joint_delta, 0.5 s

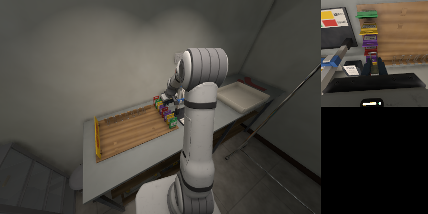R joints 10 21 110 16 32 -37, 611 -67 187, 34 9 -94, -25 97 0, 19. Torso joints 526. Base. Head -14 41. Camera 5 129 715, 73 -18 -66, -24 -97 0

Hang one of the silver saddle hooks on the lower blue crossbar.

R653475485532606333481 B500500500
